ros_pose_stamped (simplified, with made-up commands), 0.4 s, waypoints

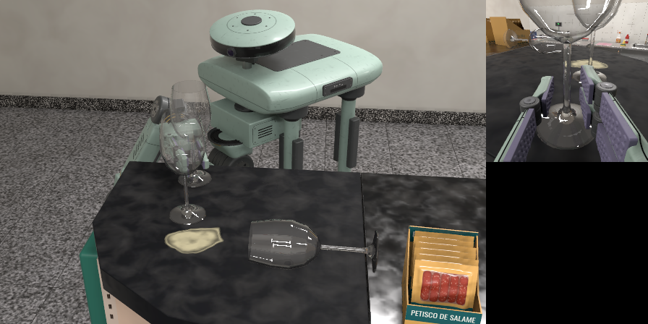R 612 414 1337, 33 94 -3, 94 -33 0, 29. Camera 1208 1377 1955, -53 -70 -48, -79 61 -2
pose: {position: {x: 0.6119, y: 0.4140, z: 1.3371}, orientation: {x: -0.586, y: -0.415, z: -0.569, w: 0.401}}
gripper: {position: 0.0292}

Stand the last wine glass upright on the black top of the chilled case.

pose: {position: {x: 0.5926, y: 0.3722, z: 1.3421}, orientation: {x: -0.600, y: -0.404, z: -0.585, w: 0.367}}
